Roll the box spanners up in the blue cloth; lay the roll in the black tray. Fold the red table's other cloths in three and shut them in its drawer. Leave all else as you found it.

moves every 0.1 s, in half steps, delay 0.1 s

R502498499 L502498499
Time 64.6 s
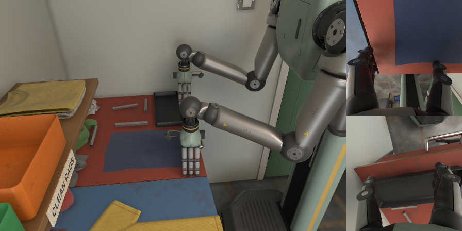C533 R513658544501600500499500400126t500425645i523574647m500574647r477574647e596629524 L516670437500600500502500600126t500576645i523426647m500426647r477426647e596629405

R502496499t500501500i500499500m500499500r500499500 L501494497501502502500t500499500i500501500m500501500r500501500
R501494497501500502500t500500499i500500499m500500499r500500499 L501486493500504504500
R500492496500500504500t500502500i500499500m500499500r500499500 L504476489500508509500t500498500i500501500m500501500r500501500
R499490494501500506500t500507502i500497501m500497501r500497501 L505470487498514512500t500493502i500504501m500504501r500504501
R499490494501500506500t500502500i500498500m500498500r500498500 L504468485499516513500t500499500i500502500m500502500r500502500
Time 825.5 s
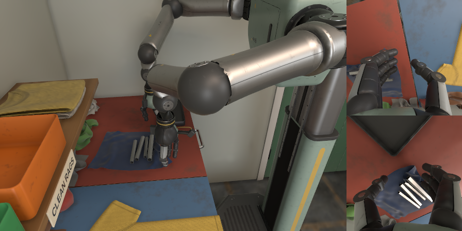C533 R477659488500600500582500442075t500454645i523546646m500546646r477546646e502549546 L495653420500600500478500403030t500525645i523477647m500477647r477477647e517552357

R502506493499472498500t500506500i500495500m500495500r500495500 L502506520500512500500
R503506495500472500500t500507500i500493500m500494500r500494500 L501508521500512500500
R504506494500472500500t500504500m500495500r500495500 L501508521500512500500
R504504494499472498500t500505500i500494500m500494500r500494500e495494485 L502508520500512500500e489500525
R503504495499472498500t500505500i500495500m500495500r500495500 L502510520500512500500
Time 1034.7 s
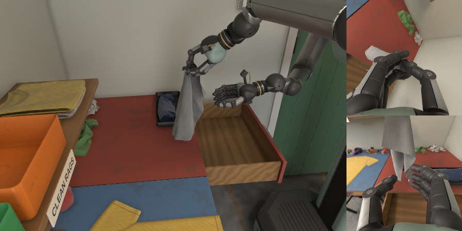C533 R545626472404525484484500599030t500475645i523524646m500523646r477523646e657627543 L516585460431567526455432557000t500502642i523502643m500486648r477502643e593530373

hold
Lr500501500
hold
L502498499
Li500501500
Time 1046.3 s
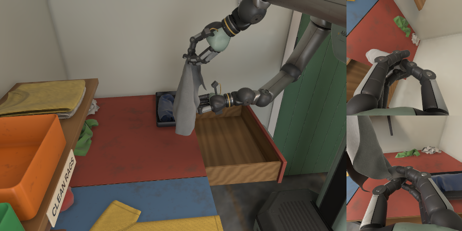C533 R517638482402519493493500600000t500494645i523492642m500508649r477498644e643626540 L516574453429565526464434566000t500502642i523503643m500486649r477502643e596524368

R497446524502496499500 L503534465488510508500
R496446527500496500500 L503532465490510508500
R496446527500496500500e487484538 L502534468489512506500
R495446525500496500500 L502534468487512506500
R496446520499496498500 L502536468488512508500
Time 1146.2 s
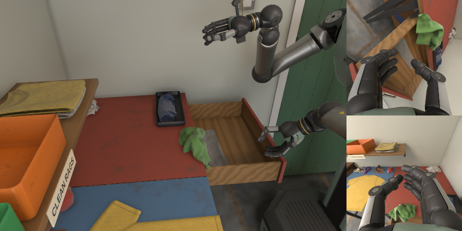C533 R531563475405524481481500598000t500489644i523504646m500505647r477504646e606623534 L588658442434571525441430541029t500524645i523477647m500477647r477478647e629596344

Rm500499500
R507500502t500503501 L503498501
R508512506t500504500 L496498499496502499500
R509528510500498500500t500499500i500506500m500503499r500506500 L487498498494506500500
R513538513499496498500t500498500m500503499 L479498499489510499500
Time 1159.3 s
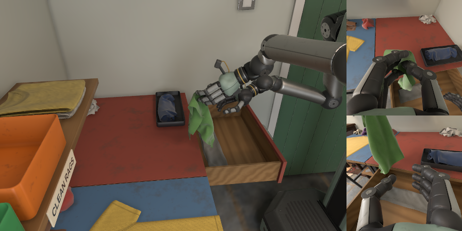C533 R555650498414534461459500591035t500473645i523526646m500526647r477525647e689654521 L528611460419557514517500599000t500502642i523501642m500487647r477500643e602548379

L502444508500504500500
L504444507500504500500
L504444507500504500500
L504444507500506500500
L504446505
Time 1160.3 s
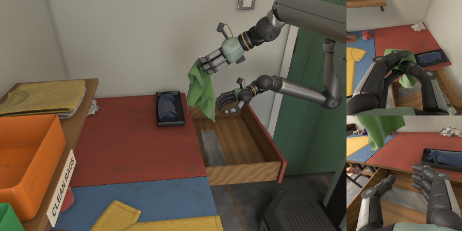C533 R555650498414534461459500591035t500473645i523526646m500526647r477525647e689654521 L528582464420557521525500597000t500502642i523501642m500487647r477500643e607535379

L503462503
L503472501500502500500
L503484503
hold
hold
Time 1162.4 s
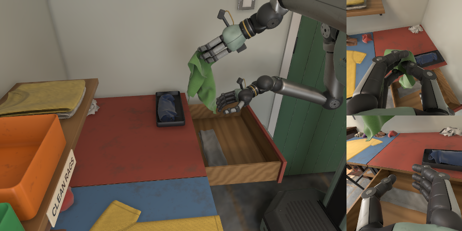C533 R555650496414532461460504592035t500473645i523526646m500526647r477526647e690654519 L528575465421557522527500596000t500502642i523501642m500487647r477500643e608532379

R503490478475506502500
R503490476475506502500e511496475
R504488473475506502500e513496489
R504488473473508500500t500499500m500501500r500501500e515496487
R504488473473508500500e513496487
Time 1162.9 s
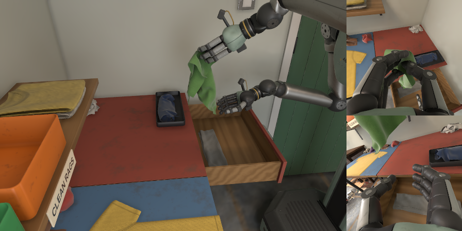C533 R556647489411521460466528590037t500472645i523527646m500527647r477526647e694652512 L528575465421557522527500596000t500502642i523501642m500486647r477500643e608532379

R503488472475506502500i500501500e511496494
R502488474475506502500r500501500e511496501
R502488474473508502500t500499500m500501500e509498503
R502488474473508502500e509498503
R504488473475506502500i500501500r500501500e507498502
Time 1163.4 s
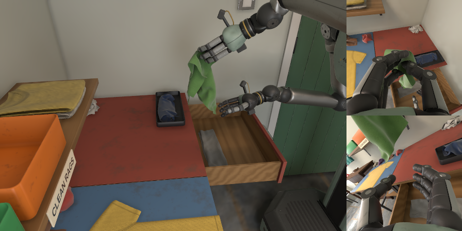C533 R556644481408511462472549583039t500471645i523527646m500528647r477527647e697651512 L528575465421557522527500596000t500502642i523501642m500487647r477500643e608532379

R504488473475506502500e504498501
R504490473473508500500t500499500r500501500e504500501
R502488474473508500500e502500499
R502488474475506502500t500499500i500501500m500501500r500501500e499500498
R503490476477506501500e498500501
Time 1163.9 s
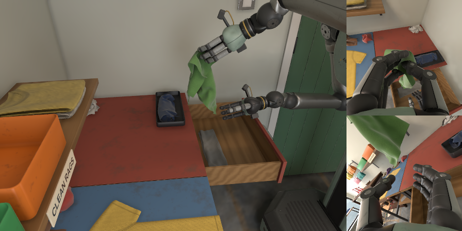C533 R556641475406502466476566572040t500470645i523528646m500528647r477528647e699651512 L528575465421557522527500596000t500502642i523501642m500487647r477500643e608532379

R503490478477506501500e497502503
R503490482482504502500e494502502
R504494486488504502500e496502499
R501496491494502500500
hold
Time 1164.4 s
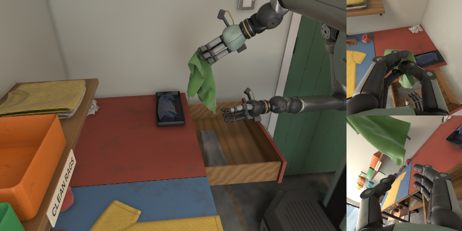C533 R556639470405497470478576561041t500470645i523529646m500529647r477529647e698651512 L528575465421557522527500596000t500502642i523501642m500486647r477500643e608532379

R503496501
hold
hold
hold
R496498499
R489496497t500499500m500501500r500501500
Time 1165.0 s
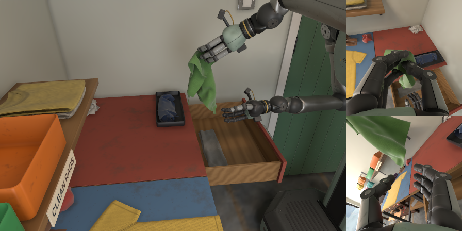C533 R556639470405497470478576561041t500470645i523529646m500529647r477529647e698651512 L528575465421557522527500596000t500502642i523501642m500486647r477500643e608532379

R484494497
R484494497
R482494495
R477492495t500499500i500501500
R477490495
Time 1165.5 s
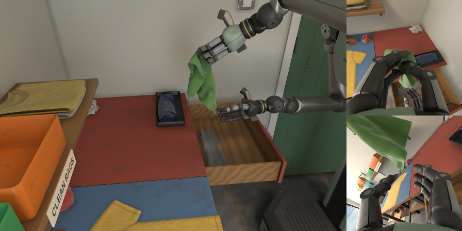C533 R551637469405497470478576561042t500469645i523529646m500529647r477529647e694652511 L528575465421557522527500596000t500502642i523501642m500486647r477500643e608532379

R478492497
R478490497e470506504
R479488499e468506510
R481488500e471504507
R484488501
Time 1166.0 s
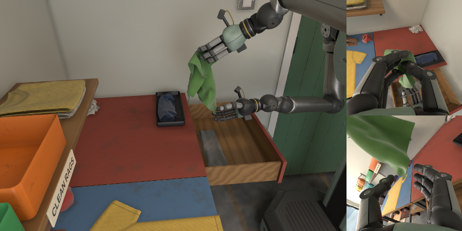C533 R544635468405497470478576561043t500469645i523530646m500529647r477529647e685654511 L528575465421557522527500596000t500502642i523501642m500486647r477500643e608532379

R487490500
R490492501
R496494501
R500496500
hold
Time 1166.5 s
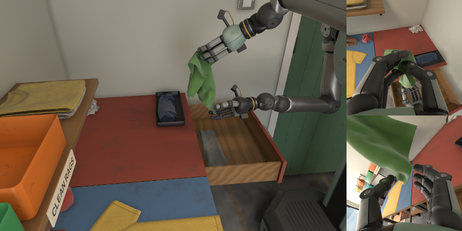C533 R541634468405497470478576561043t500469645i523530646m500529647r477529647e682654511 L528575465421557522527500596000t500502642i523501642m500486647r477500643e608532379

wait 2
Rt500502500m500499500r500499500
Rt500505499i500498500m500497500r500497500
Rt500504500i500497500m500496500
Rt500504499i500498500m500497499
Rt500510498i500495499m500494499r500495499
Rt500501500i500500501m500499500r500499500
Rt500504499i500497499m500497499r500497499
Rt500498501i500500501m500500501r500499500
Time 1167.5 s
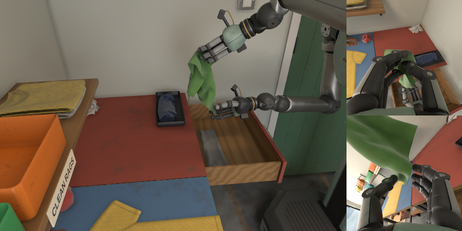C533 R541633468405497470478576561030t500476644i523525646m500523646r477524646e682654511 L528575465421557522527500596000t500502642i523501642m500486647r477500643e608532379

Rt500501501i500496500m500497500r500496500
R500498500i500496501
Rt500505499i500498499r500498500
Rt500501500i500499500m500499500
Rt500503499i500498499m500499500r500499500
Rt500507498i500495499m500496499r500496499
Rt500501500i500498500m500497500r500498500
Rt500502500m500499500r500499500
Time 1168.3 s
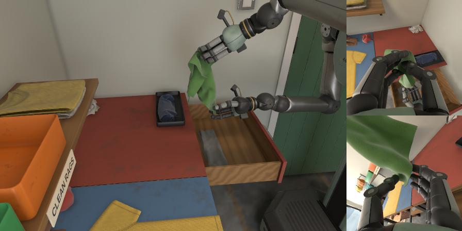C533 R541633468405497470478576561019t500481644i523520646m500519646r477519646e682654510 L528575465421557522527500596000t500502642i523501642m500486647r477500643e608532379

Rt500507498i500496499m500496499r500496499
Rt500499501i500499500m500500501r500499500
Rt500503500i500498500m500498500r500499500
Rt500497502i500501501m500501501r500501501
Rt500498501r500501501
Rt500505498i500497499m500496499r500497499
Rt500501500i500499500m500499500r500499500
Rt500502500i500496500m500496500r500496500
Ri500497501r500497501
Rt500502500i500499500m500498500r500499500
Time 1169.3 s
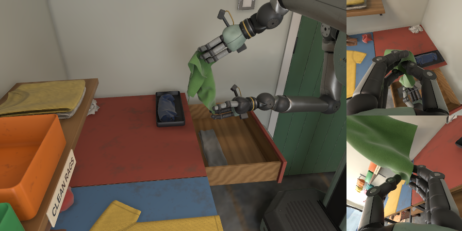C533 R541633468405497470478576561013t500484644i523516646m500515647r477516646e682654510 L528575465421557522527500596000t500502642i523501642m500486647r477500643e608532379

Rt500510496i500496498m500495498r500496498
Rt500516493i500492497m500492497r500493497
Rt500515493m500492497r500492497
Rt500511495i500494498m500493498
Rt500509496i500496499r500496499
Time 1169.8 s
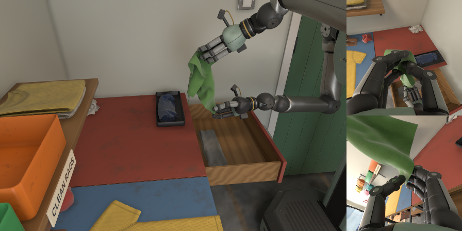C533 R541633468405497470478576561000t500495640i523509644m500511645r477509644e682654510 L528575465421557522527500596000t500502642i523501642m500486647r477500643e608532379

Rt500509496i500497499m500491497
R500498500t500508497r500497500
Ri500498500
Rt500508497m500489496
Ri500498500m500488496r500497499
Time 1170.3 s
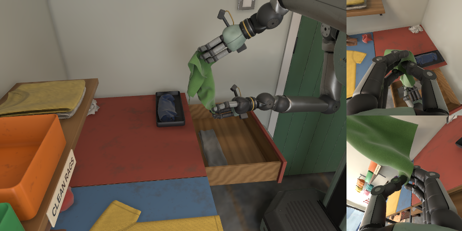C533 R541633468405497470478576561000t500497640i523505643m500513646r477505644e681654510 L528575465421557522527500596000t500502642i523501642m500486647r477500643e608532379

Rt500508496
Rt500509496i500498500m500487496
hold
Rr500497499
Rt500509495i500498499m500486495
hold
Rt500509495m500485495
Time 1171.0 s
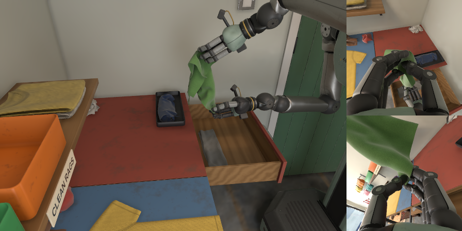C533 R541633468405497470478576561000t500498641i523502643m500513648r477503643e681654510 L528575465421557522527500596000t500502642i523501642m500486647r477500643e608532379

Ri500499500
Rr500498500
Rt500510495
L502498499
R504492507m500485494r500498499 L499502496
R505482515500502500500i500499500r500497499 L494506489
R505472522t500511494 L489508485
R506466523499504498500 L486510482
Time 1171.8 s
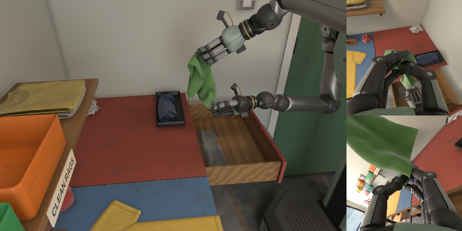C533 R541632469404497471479576561000t500498641i523501643m500513648r477502643e682654511 L527576464421557522527500596000t500502642i523501642m500486647r477500643e608533378

R507462529497504499500m500484494 L484512478
R509460533497504499500 L482514478
R509458535499504498500 L482516478
R509456533499504498500i500499500 L482516478
R507456534497504499500 L482516485
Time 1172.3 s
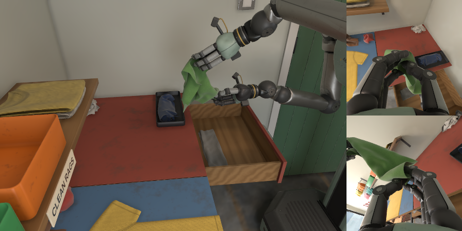C533 R542622477404498474482577561000t500499641i523500643m500513648r477501643e682654512 L522580458421557522527500596000t500502642i523501642m500486647r477500643e608536374

R507456534497504499500 L482518491500502500500
R504454530497504499500 L483520499
R500452527497504497500 L484520509500504500500
R497452524495504497500 L485522518500506500500
R494450521496504499500 L486522521500506500500
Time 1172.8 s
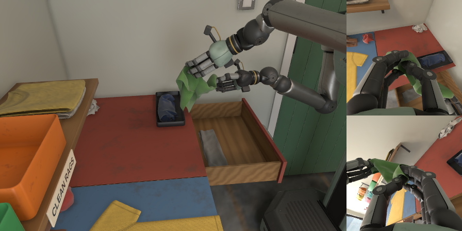C533 R543610486403500477486579560000t500499641i523499643m500513648r477501643e678654512 L517586456421557524529500596000t500502642i523501642m500486647r477500643e607540373

R491448518496504499500 L487520523500506500500
R490448516494504500500 L487522523500506500500
R490446516494504500500 L486522521500506500500
R490446516494504500500e447496492 L487522523501506502500
R490448516493504498500e442496508 L487522523501504502500
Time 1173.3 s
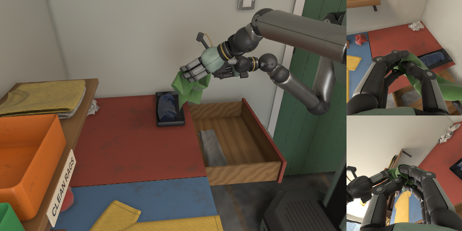C533 R540595491402499481489582555000t500499641i523499643m500513648r477501643e665654508 L512593463423558528535500594000t500502642i523501642m500486647r477500643e604545378

R490448516493504498500e439494520 L487522523500504500500
R488446516494504500500e441490513 L487520523500506500500
R490448516496504499500 L486522521500506500500
R490450514496504499500 L486522521500506500500
R490448514494504500500 L486520521501506502500
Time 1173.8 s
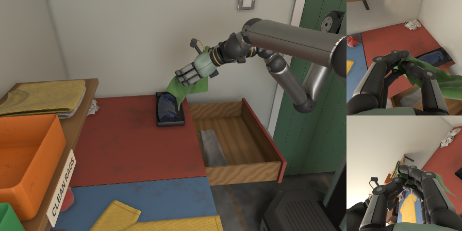C533 R536581495401500484492585551000t500499641i523499643m500513648r477501643e650651508 L507599469425558532539500592000t500502642i523501642m500486647r477500642e601549384

R490452514494504500500 L487518519503506501500
R492456513496504499500e449480491 L489518518
R495462510496502499500e453482498 L492514515500504500500
R497468509496502499500e462484500 L494512515
R498480507e477488499 L498506507
